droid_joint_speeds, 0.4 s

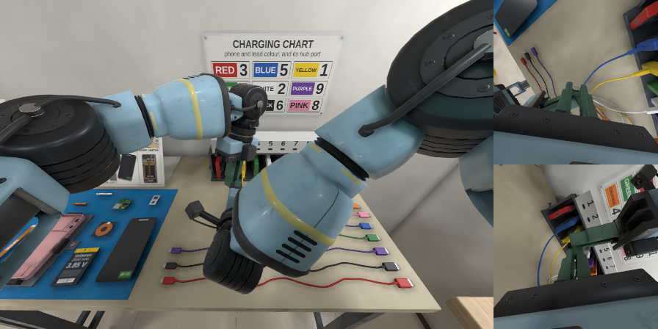R joints 151 -9 -130 118 -144 90 -115, 530 24 110, 97 2 -23, 23 -20 95, 7. L joints 135 1 -103 57 -67 105 -75, 550 41 118, -24 20 -95, 73 -61 -32, 14. Torso joints 362. Base. Head 0 37. Camera 217 0 426, 80 0 -61, 0 -100 0

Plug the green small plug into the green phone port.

[0.00, 0.00, 0.00, 0.00, 0.00, 0.00, 0.00, 1.00, 0.00, 0.00, 0.00, -0.03, -0.01, 0.01, -0.04, 0.76, 0.000, 0.000, 0.000, 0.000, 0.00, 0.00]
